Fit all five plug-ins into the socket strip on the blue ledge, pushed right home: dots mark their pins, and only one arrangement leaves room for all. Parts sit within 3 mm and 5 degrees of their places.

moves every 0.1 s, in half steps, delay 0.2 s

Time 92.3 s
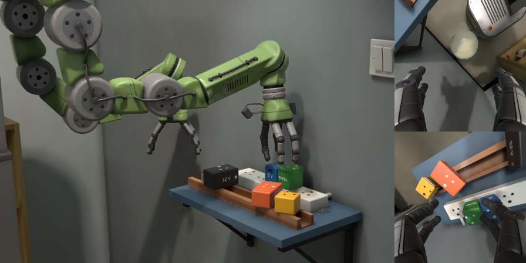C514 R548621656509598482471520594080t519452646i518548646m482548646r482452646e473574637 L477638742500600500401500511126t518574647i518426647m482426647r482574647e409603716

R490498490481472518500
R488500490484472520500
R488500490486472521500
R487500488487472523500e519482512
R489498488489474525500e525488511
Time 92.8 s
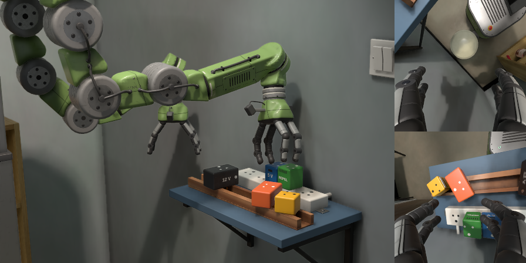C514 R546621653501595467445528578080t519452646i518548646m482548646r482452646e475568641 L477638742500600500401500511126t518574647i518426647m482426647r482574647e409603716

R489500486492476528500e525492511
R489502486494476530500e524492507
R487504486498476529500e522492506
R486506484500478527500e519494502
R487506486501480524500e516496501
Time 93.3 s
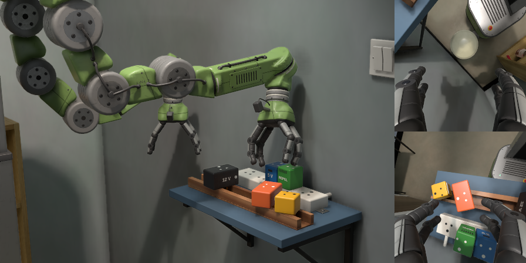C514 R543621650488590458422518560080t519452646i518548646m482548646r482452646e480565643 L477638742500600500401500511126t518574647i518426647m482426647r482574647e409603716

R490508490502484518500
R492506493503490512500
R495504497502494508500
hold
hold
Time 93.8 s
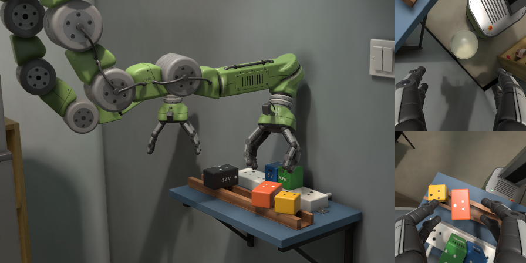C514 R540623647478587456412502547080t519452646i518548646m482548646r482452646e483563643 L477638742500600500401500511126t518574647i518426647m482426647r482574647e409603716

hold
R498516498502502498500t500504500i500497500m500497500r500503500
R498532498t500507500i500495500m500495500r500506500
R498542498i500495500m500495500
R500540498t500505500i500495500m500495500r500506500
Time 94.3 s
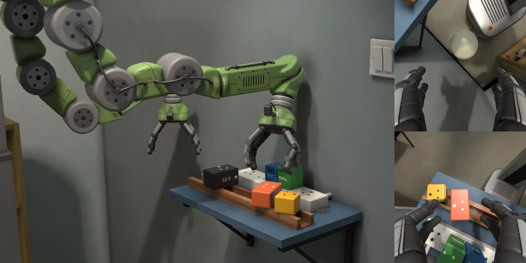C514 R540624647478587456411500546079t519453646i518548646m482548646r482452646e484564643 L477638742500600500401500511126t518574647i518426647m482426647r482574647e409603716

R498540498t500504500i500495500m500495500r500505500
R498538500i500495500m500495500r500504500
R496530501t500509500i500486499m500486499r500514499
R498520498t500501500i500498500m500498500r500502500
R496512499
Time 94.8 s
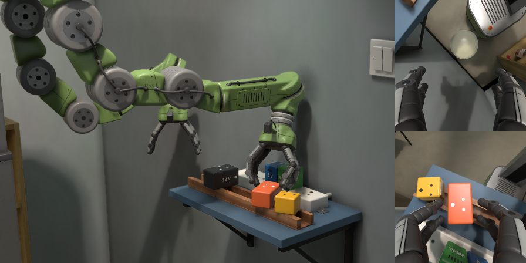C514 R541636647477587457412500547063t519461646i518541646m482540646r482460646e484572643 L477638742500600500401500511126t518574647i518426647m482426647r482574647e409603716

Rr500495501
hold
hold
Rt500502501i500497500m500497500r500503500
Rt500505501i500495500m500495500r500505500
Rr500505500
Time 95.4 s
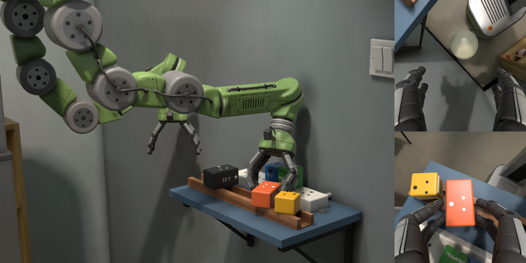C514 R540639647478587457412500547060t519462646i518538646m482538646r482462647e484574643 L477638742500600500401500511126t518574647i518426647m482426647r482574647e409603716

Rt500505500i500495500m500495500r500505500
Rt500506500i500495500m500495500r500505500
Rt500501500i500495500m500495500r500505500
Rt500503499r500504499
Rt500510497i500487497m500487497r500513497
Rt500517495i500479494m500479494r500522494
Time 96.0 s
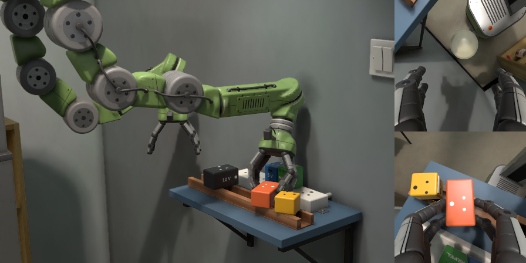C514 R540639647478587457411500547049t519468647i518533647m482533647r482468647e484574643 L477638742500600500401500511126t518574647i518426647m482426647r482574647e409603716

Rt500518495i500476493m500475493r500524493
Rm500476493
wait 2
R498476500
R500456500500498500500
R502444502500488500500
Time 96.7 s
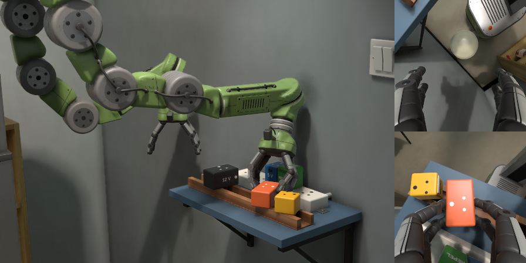C514 R540639647478587457411500547046t519469646i518531646m482531646r482469646e484574643 L477638742500600500401500511126t518574647i518426647m482426647r482574647e409603716

R503442503498476500500
R503446505498466500500
R505452505500462500500
R509460504500462500500
R513464505500462500500
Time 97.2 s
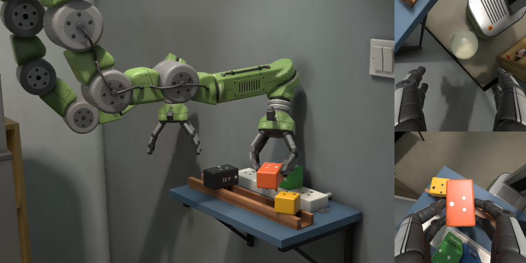C514 R542625647486587453404500529046t519469646i518531646m482531646r482469646e481568644 L477638742500600500401500511126t518574647i518426647m482426647r482574647e409603716

R516470509500462500500
R519472510500462500500
R521478510498462500500
R525484511498462500500
R527490513500460500500
